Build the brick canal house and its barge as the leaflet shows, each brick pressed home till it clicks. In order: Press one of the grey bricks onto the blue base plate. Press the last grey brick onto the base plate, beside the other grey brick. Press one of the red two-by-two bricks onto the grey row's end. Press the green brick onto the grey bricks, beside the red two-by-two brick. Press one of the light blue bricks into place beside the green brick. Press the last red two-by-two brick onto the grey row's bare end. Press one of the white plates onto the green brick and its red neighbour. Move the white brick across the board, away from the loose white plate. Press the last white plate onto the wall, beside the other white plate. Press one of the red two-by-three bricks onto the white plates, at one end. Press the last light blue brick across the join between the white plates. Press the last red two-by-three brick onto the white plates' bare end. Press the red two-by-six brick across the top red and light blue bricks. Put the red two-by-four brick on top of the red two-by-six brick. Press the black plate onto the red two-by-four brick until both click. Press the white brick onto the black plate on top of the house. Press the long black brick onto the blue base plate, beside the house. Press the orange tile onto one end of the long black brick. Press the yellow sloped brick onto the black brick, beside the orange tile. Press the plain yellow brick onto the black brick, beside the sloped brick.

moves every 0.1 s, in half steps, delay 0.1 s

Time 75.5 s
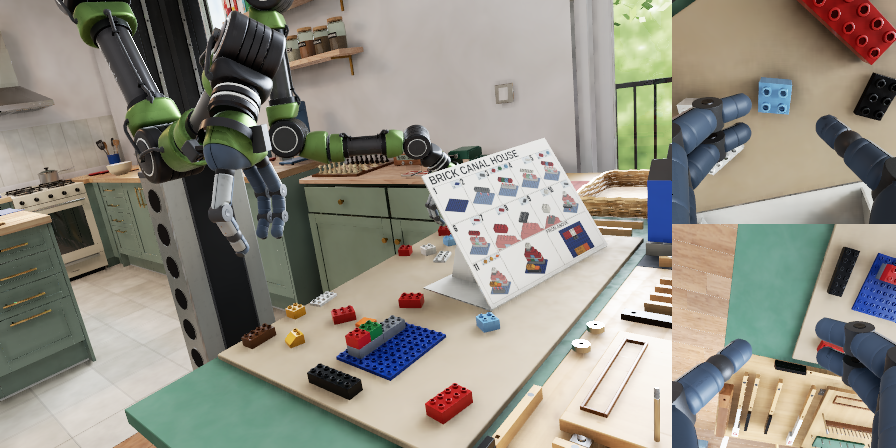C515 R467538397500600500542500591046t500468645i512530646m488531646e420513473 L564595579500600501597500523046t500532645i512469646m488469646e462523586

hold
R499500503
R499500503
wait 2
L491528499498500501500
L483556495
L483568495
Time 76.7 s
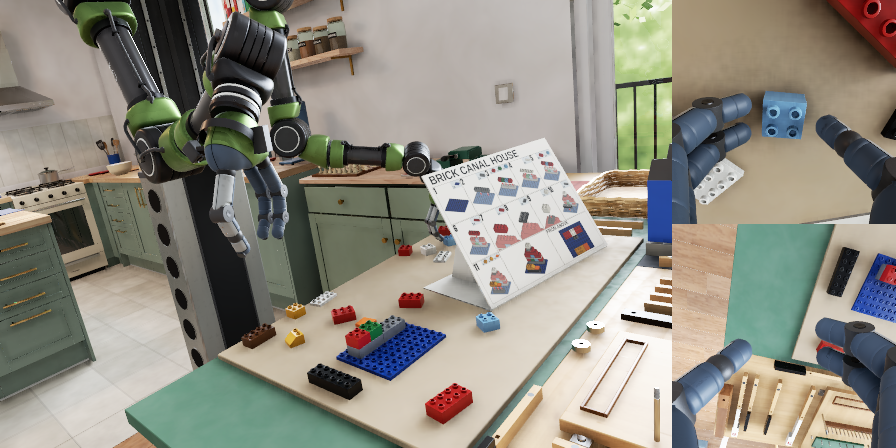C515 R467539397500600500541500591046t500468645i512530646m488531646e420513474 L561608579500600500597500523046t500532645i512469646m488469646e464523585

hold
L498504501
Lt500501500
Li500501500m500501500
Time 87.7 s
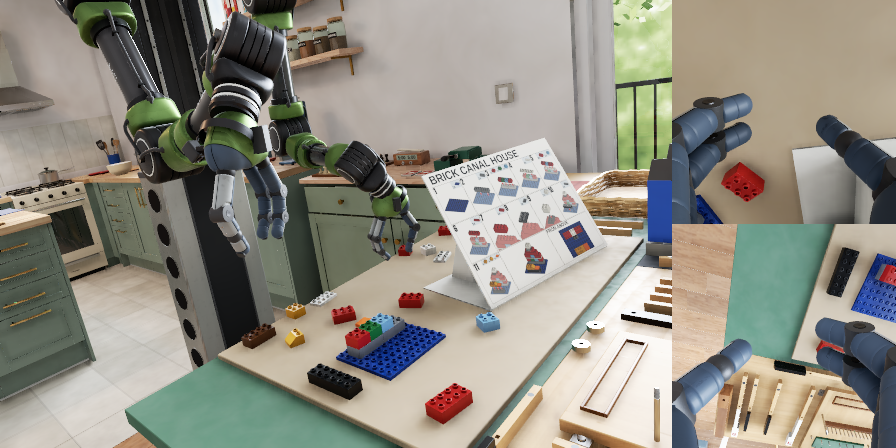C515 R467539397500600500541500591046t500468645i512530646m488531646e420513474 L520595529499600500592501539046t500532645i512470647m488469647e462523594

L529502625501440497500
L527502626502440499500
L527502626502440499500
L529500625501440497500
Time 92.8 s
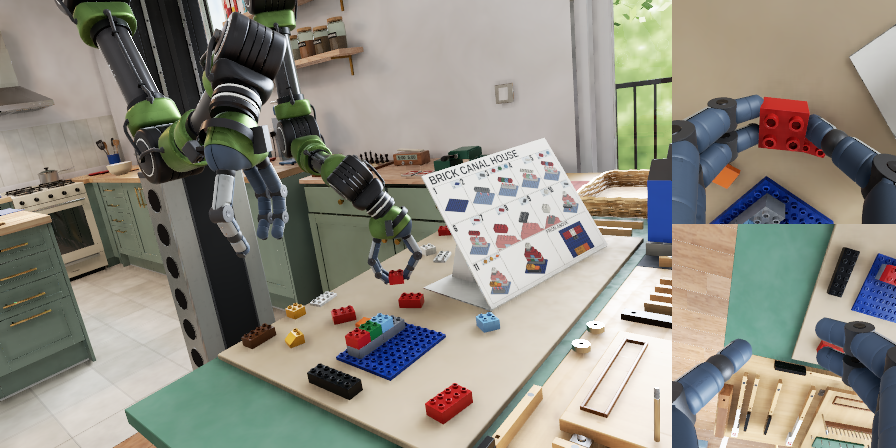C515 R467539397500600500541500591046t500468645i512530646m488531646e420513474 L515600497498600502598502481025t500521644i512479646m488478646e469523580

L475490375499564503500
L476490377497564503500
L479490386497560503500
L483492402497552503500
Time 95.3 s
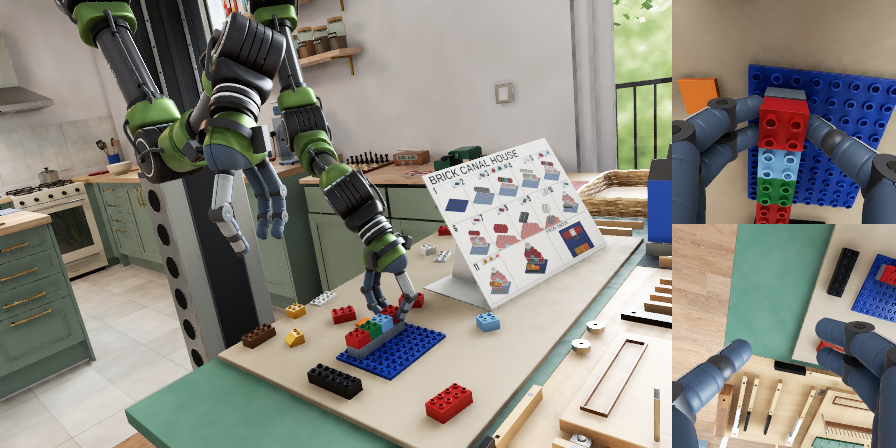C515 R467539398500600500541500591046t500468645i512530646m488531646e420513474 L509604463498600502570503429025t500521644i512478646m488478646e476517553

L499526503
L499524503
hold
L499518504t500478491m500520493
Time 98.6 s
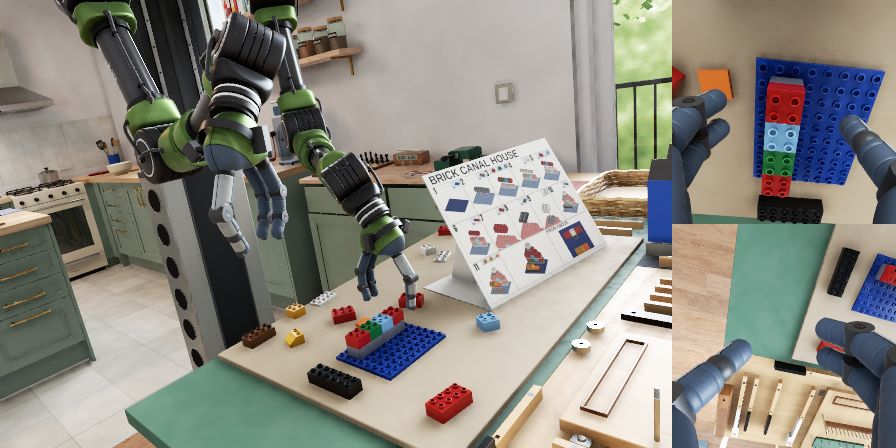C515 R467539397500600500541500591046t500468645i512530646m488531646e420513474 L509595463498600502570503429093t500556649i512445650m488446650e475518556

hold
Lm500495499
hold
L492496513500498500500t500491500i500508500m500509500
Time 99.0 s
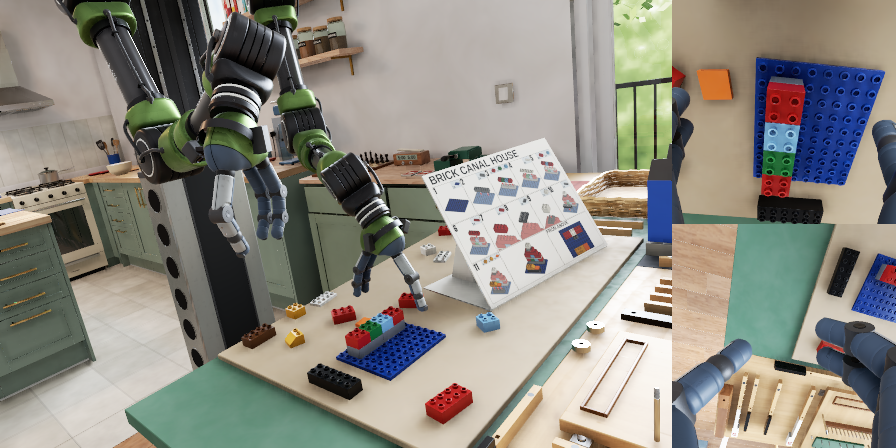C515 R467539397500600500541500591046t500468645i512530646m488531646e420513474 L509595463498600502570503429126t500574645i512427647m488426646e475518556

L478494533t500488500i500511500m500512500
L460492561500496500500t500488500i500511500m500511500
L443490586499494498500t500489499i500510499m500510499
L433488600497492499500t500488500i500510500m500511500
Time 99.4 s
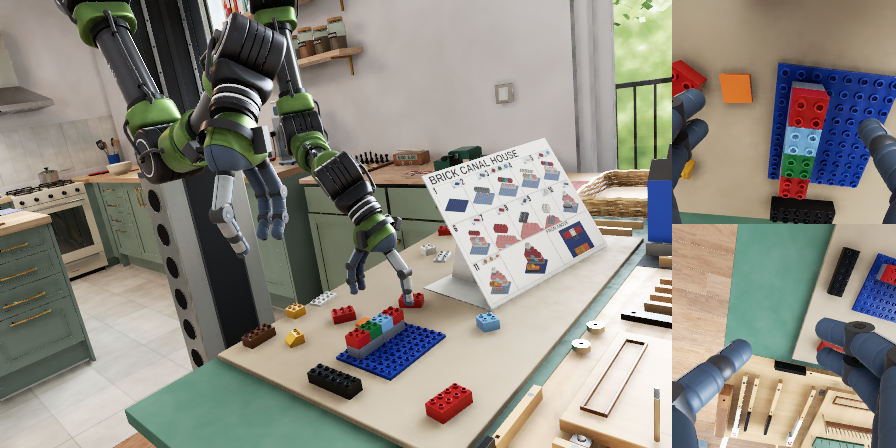C515 R467539397500600500541500591046t500468645i512530646m488531646e420513474 L504594469498600502571503430107t500562646i512438647m488438647e473520561

L430488607497492499500t500488500i500510500m500511500
L430488607500492500500t500487499i500511500m500512500
L427490606500492500500t500488495i500511499m500512497
L429490605500490500500t500488490i500511495m500512493
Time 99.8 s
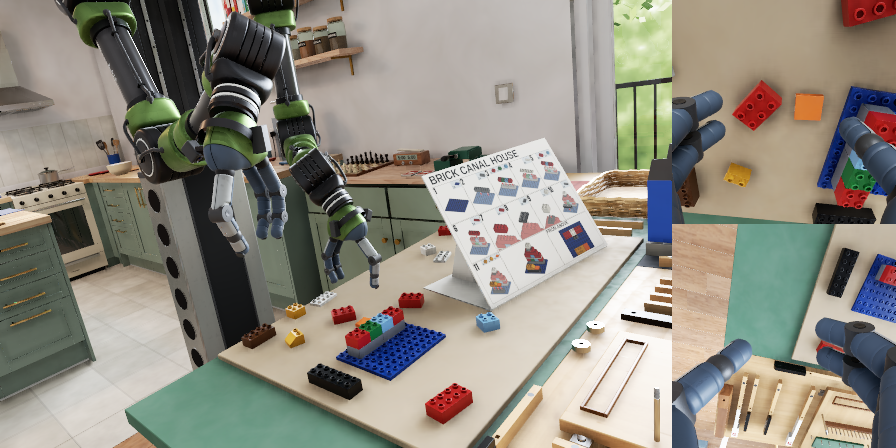C515 R467539397500600500541500591046t500468645i512530646m488531646e420513474 L492592488499600500575501434079t500547645i512451647m488452647e468523581

L429490605499490498500t500487485i500512488m500513486
L429492605499492498500t500489489i500512485m500512487
L430496603500492500500t500491493i500511489m500510491
L443510586500494500500t500497498i500508494m500503496
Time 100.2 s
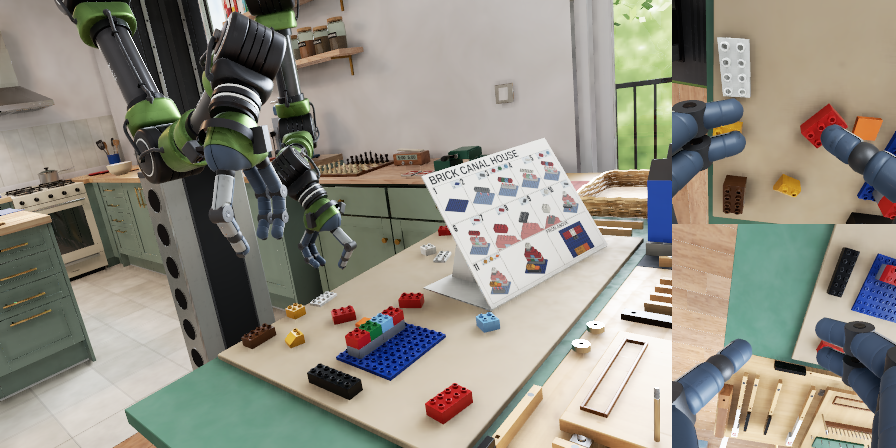C515 R467539397500600500541500591046t500468645i512530646m488531646e420513474 L479591506500600500578500438047t500532631i512467634m488469633e468522600

L462528556t500497499i500503498m500502499
L480536528t500499499
Lt500497499i500502499m500503499
Lt500499500i500502500m500502500
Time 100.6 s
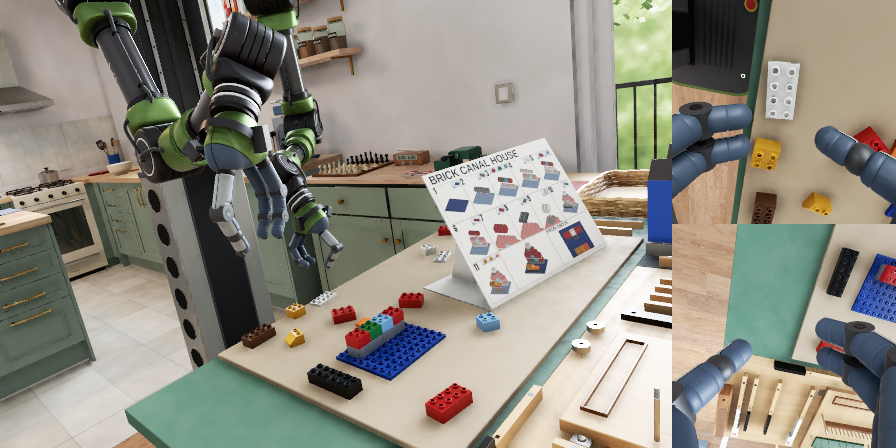C515 R467539398500600500541500591046t500468645i512530646m488531646e420513474 L473595515500600500580500440039t500528629i512472631m488472631e471520609

Lt500497499i500502499m500502499
Lt500500501i500501500m500501500
hold
L499518503t500501501
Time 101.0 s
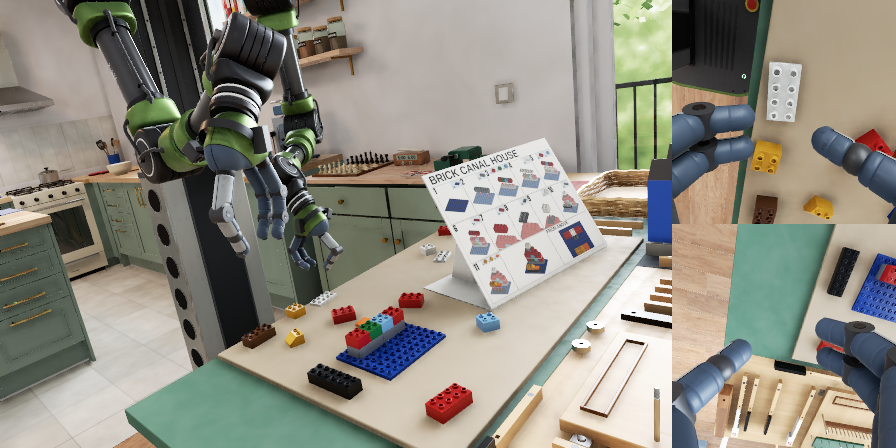C515 R467539397500600500541500591046t500468645i512530646m488531646e420513474 L473596515500600500580500440036t500527629i512474630m488474630e471520609

L498550501
L496576501
L496584499
L494576502
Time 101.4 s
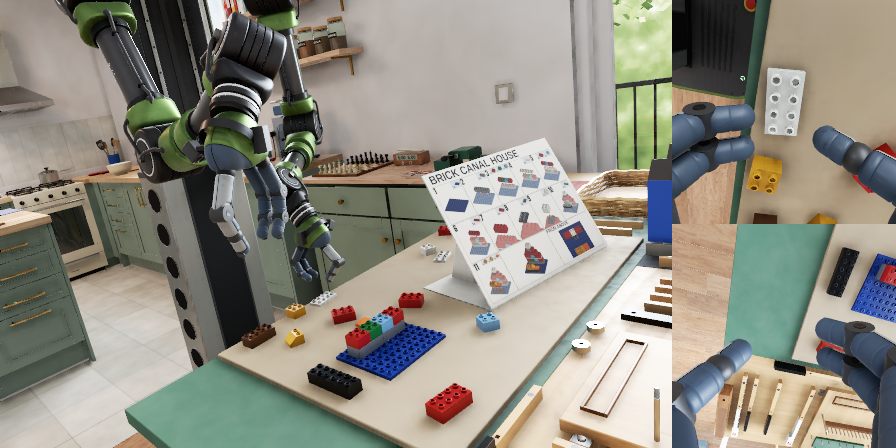C515 R467539397500600500541500591046t500468645i512530646m488531646e420513474 L473604515500600500580500440036t500527630i512474630m488474630e471521607

L496562501
L499544503
hold
hold
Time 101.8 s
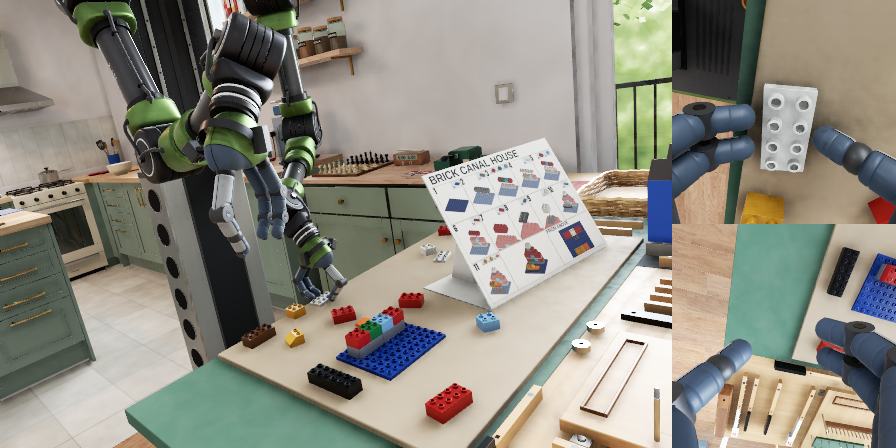C515 R467539397500600500541500591046t500468645i512530646m488531646e420513474 L472615515500600500580500440036t500527629i512474630m488474630e470521603

L497504503
hold
Lt500502501
L499500503
L499490503
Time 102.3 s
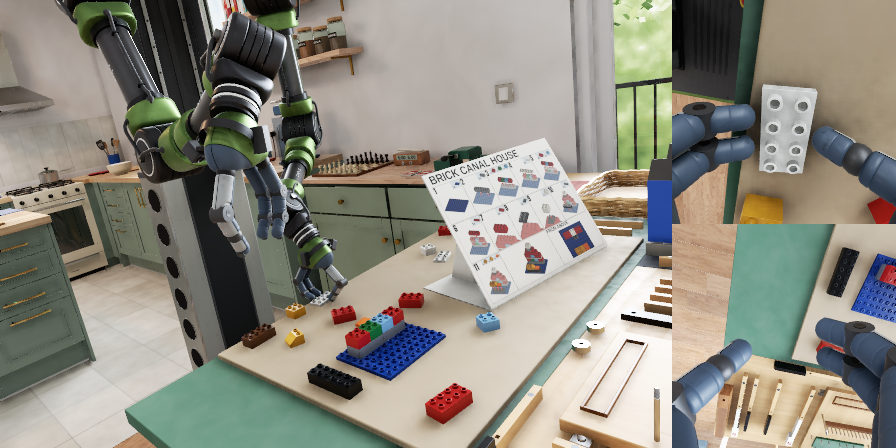C515 R467539397500600500541500591046t500468645i512530646m488531646e420513474 L472615515500600499580499440036t500527629i512474630m488474630e470521603

L499486503
hold
hold
Lt500499500
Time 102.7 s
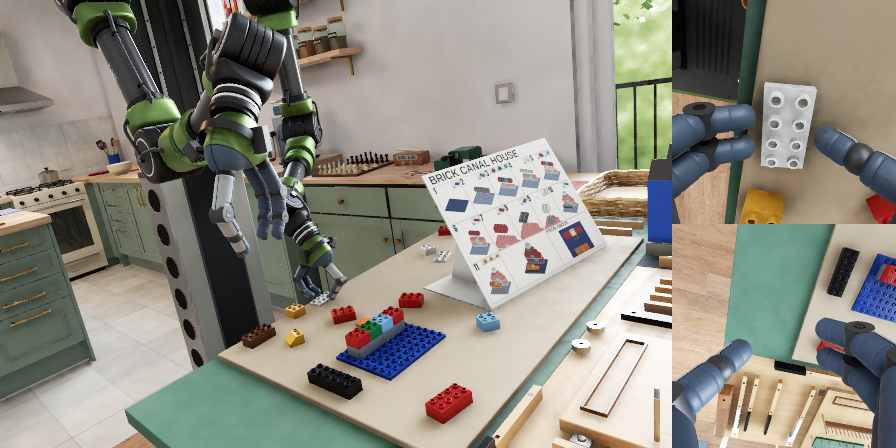C515 R467539397500600500541500591046t500468645i512530646m488531646e420513474 L472614515500600500580500440037t500528630i512474630m488474630e470521604

hold
L498498501
Lt500495499i500505500m500505500
Lt500495499
Lt500495500m500505500
Lt500495500i500505500m500505500
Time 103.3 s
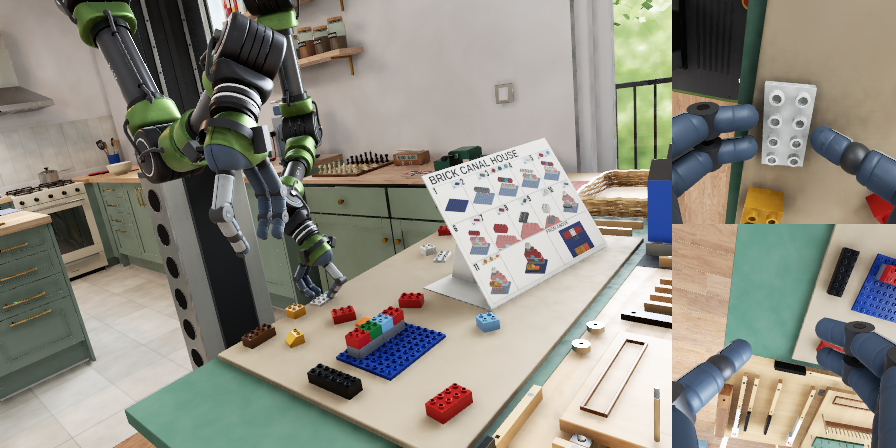C515 R467539397500600500541500591046t500468645i512530646m488531646e420513474 L472613515500600500580500440030t500524629i512477630m488477630e470521604

Lt500496500i500504500m500505500
Lt500495500i500504500m500505500
Lt500495500i500504500m500505500
Lt500496500i500504500m500505500
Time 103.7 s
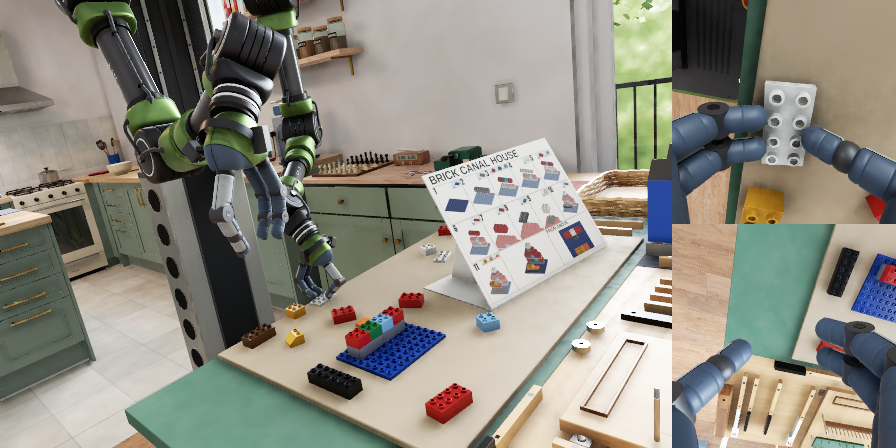C515 R467539397500600500541500591046t500468645i512530646m488531646e420513474 L472613515500600500580500440020t500519629i512482630m488482630e470521604

Lt500495500i500504500m500505500
Lt500498500i500504500m500499500
Lt500498499i500501500m500502499
Lt500494496i500504498m500505497
Lt500491494i500507496m500507496
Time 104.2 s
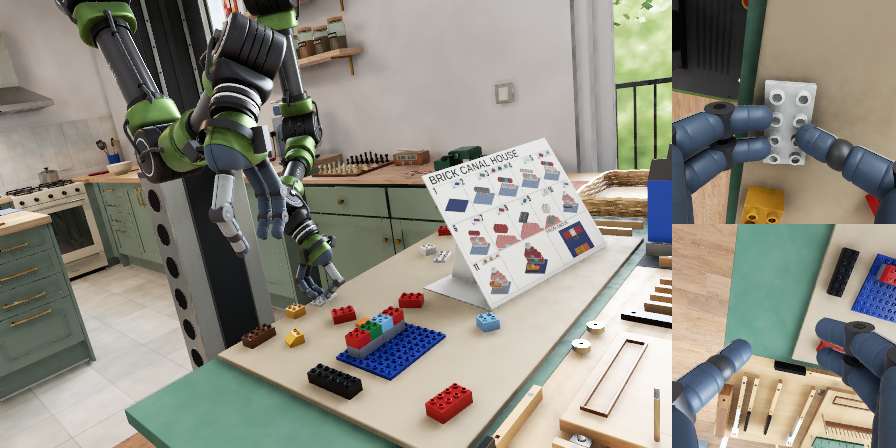C515 R467539397500600500541500591046t500468645i512530646m488531646e420513474 L472613515500600500580500439015t500516630i512484631m488484631e470521604

Lt500490494m500508496
Li500508496
hold
L501488497
L505466490
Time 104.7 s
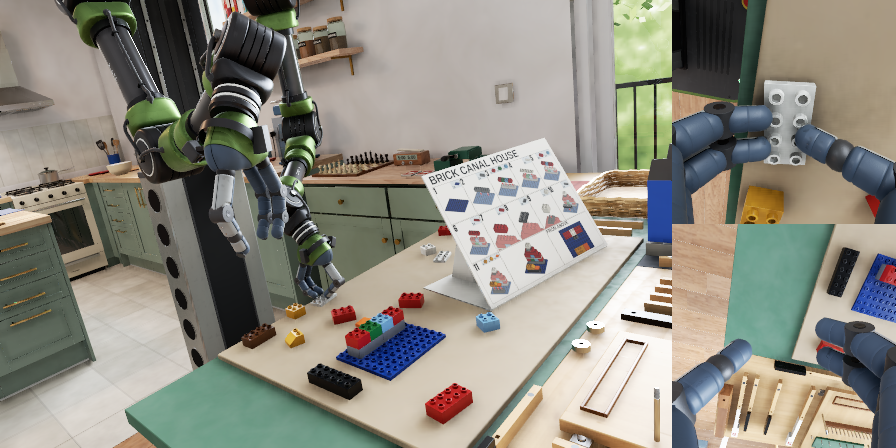C515 R467539397500600500541500591046t500468645i512530646m488531646e420513474 L472613515500600500580500439014t500516629i512484631m488485631e470521604

L513450464500502500500t500491495i500507496m500507497
L522450431500504500500t500493496i500506497m500505498
L531460402500506500500
L536468386500508500500
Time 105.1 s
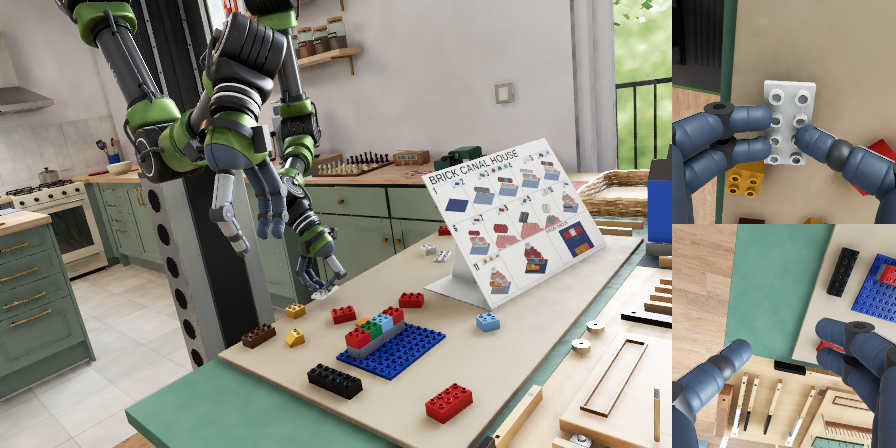C515 R467539398500600500541500591046t500468645i512530646m488531646e420513474 L475606507500600500579500438014t500516629i512484631m488485631e469522601

L539472382500508500500
L539472382500508500500
L538472385499508498500
L538472385499508498500
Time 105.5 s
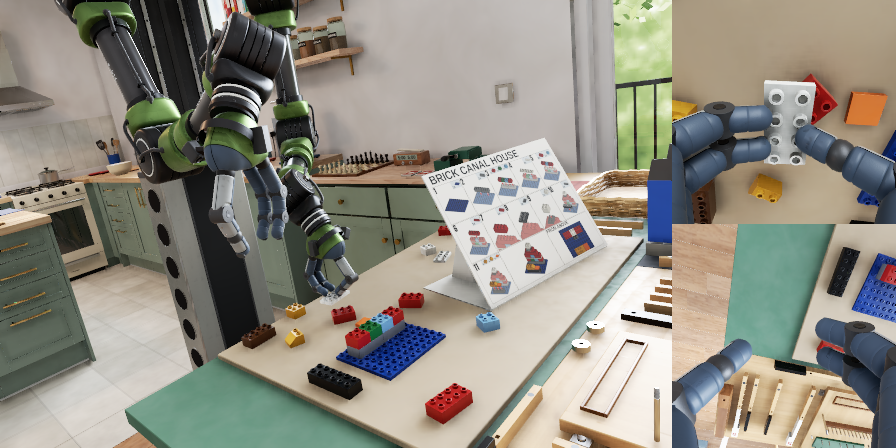C515 R467539397500600500541500591046t500468645i512530646m488531646e420513474 L482601487499600500576501435014t500516629i512484631m488485631e467523584

L538472385499508498500
L538472385498508501500
L538474385498508501500t500492495i500507496m500506498
L538480385498508501500t500491495
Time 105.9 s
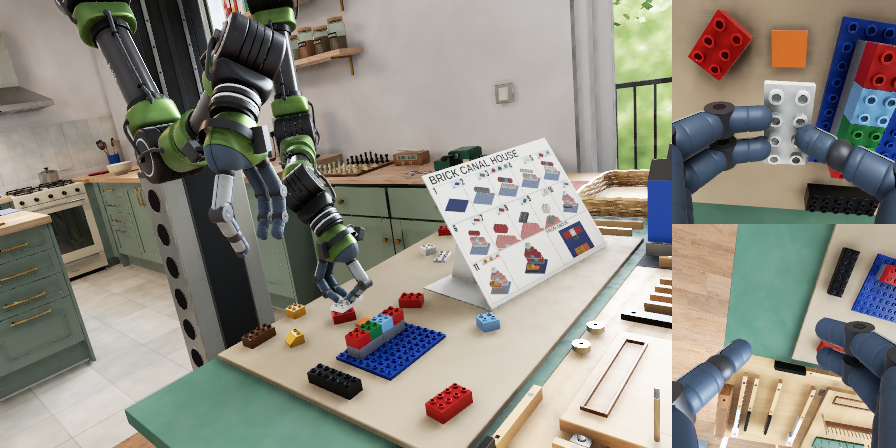C515 R467539397500600500541500591046t500468645i512530646m488531646e420513474 L489597466499600500572501431014t500516629i512484631m488485631e469521564

L533496406t500490494i500508495m500507497
L521518438499504498500
L510528473
L502520493
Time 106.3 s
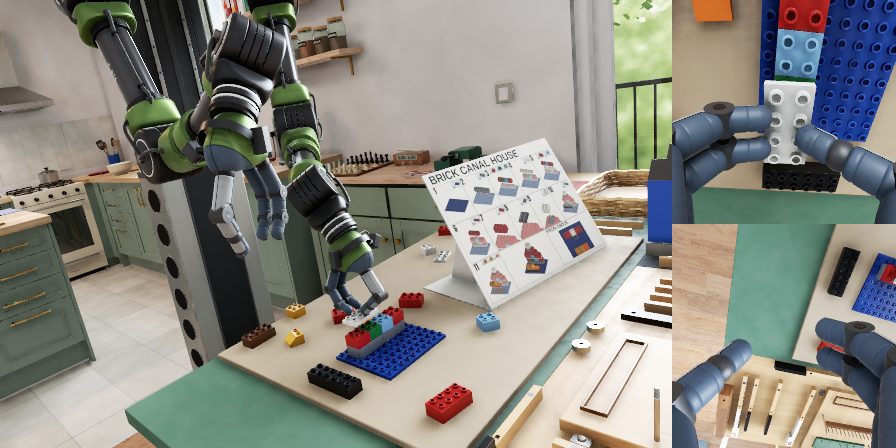C515 R467539397500600500541500591046t500468645i512530646m488531646e420513474 L494597450500600501570501429014t500516629i512484631m488485631e472515546

L499508503498500501500t500491495i500507496m500506498
Lt500493496i500506496m500505498
hold
L501498502
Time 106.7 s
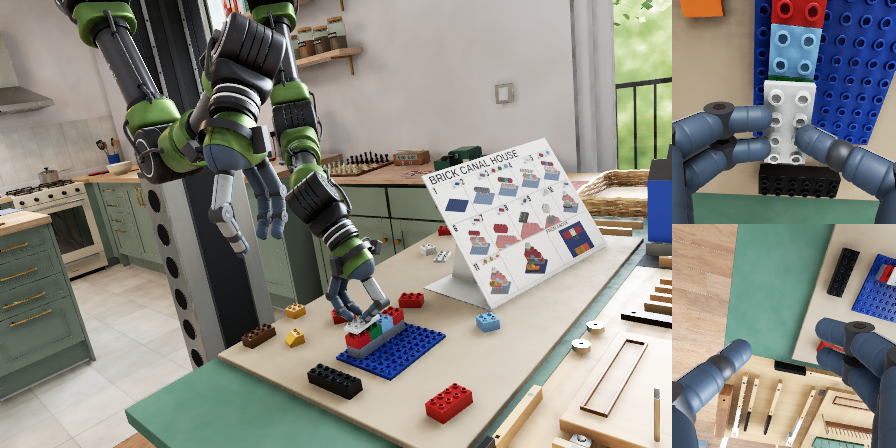C515 R467539397500600500541500591046t500468645i512530646m488531646e420513474 L494599450500600500570500428014t500516629i512484631m488485631e472513543

hold
hold
L501496502
hold
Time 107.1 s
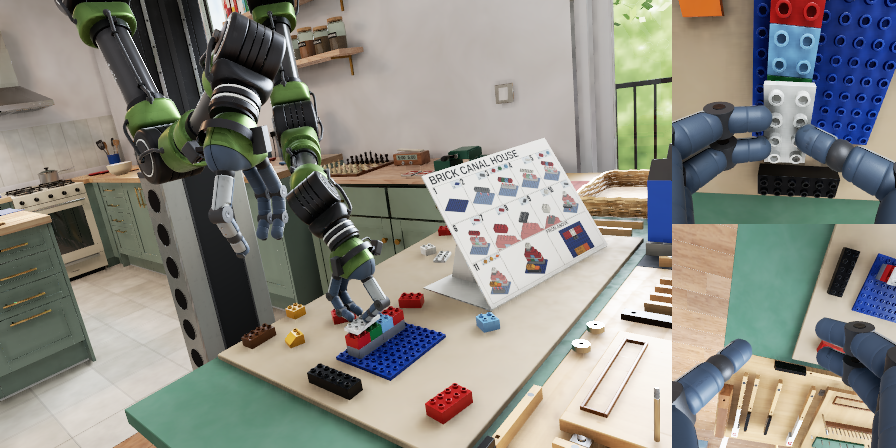C515 R467539397500600500541500591046t500468645i512530646m488531646e420513474 L494599450500600500570500428014t500516629i512484630m488485631e472513543

hold
hold
L499502504494504502500
L498504505489508504500
L498506507
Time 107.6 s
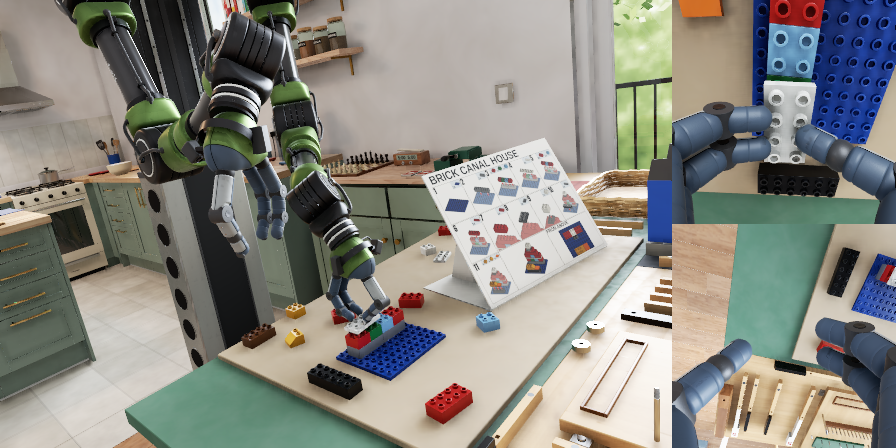C515 R467539397500600500541500591046t500468645i512530646m488531646e420513474 L494599450499600499570500428014t500516629i512484630m488485631e472514544

L498506505
L499506503
L499506503
L500504500
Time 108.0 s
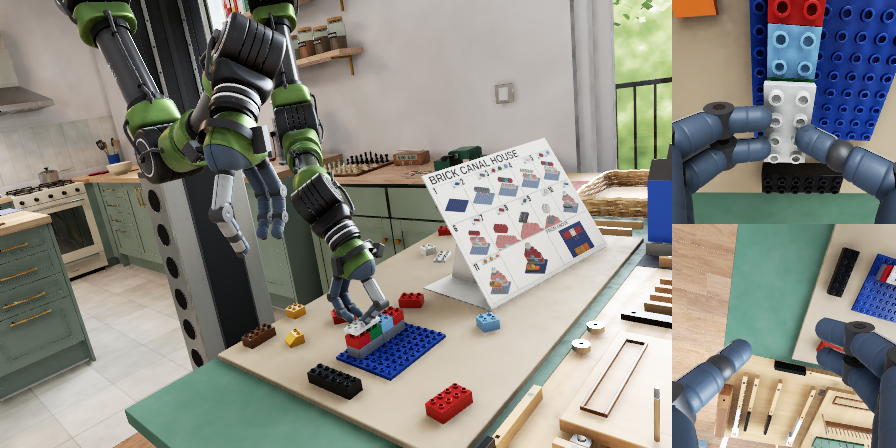C515 R467539397500600500541500591046t500468645i512530646m488531646e420513474 L494600450498600495567498426014t500516629i512484630m488485631e472515546

L502502499
L502502499
L502504499i500507497
L500512500t500492495m500506497
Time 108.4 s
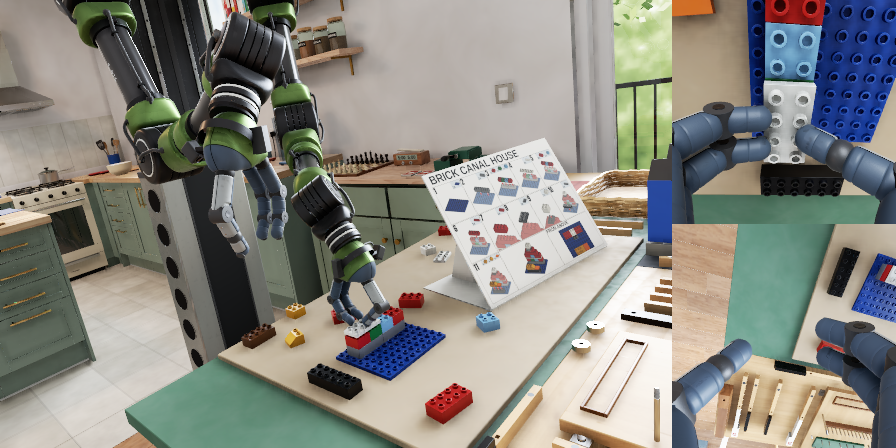C515 R467539397500600500541500591046t500468645i512530646m488531646e420513474 L494601450498600495567498426014t500516629i512484630m488485631e472515546

L501520502t500491495i500508496m500507497
L499528503t500491495i500509496m500508497
L499532504500500500500i500508497m500509497
L499528504
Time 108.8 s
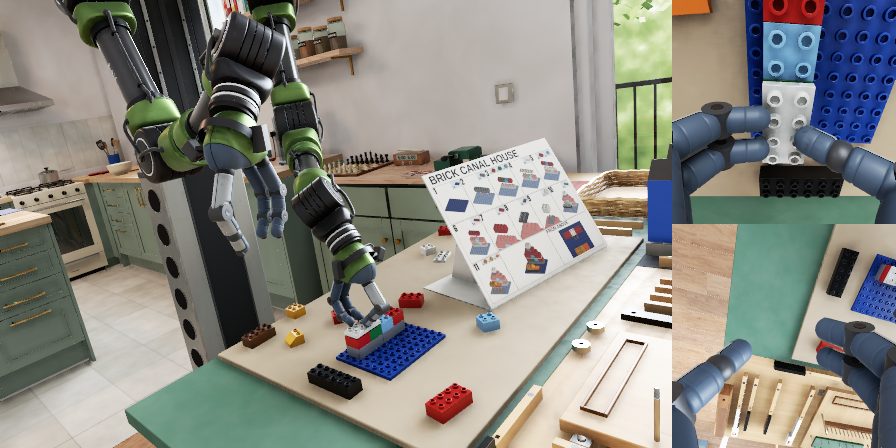C515 R467539398500600499541500591046t500468645i512530646m488531646e420513474 L494602449498600495567497426015t500515628i512483630m488484630e473514544

hold
L499514504
L499504504
L499502504
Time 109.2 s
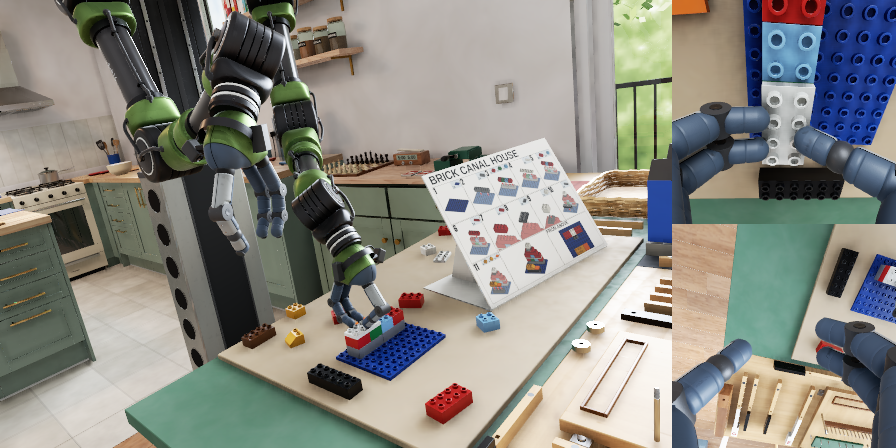C515 R467539398500600499541501591046t500468645i512530646m488531646e420513474 L494603449498600494567497426015t500515628i512483629m488483630e473514544

hold
hold
hold
Lt500495498i500504499m500505499
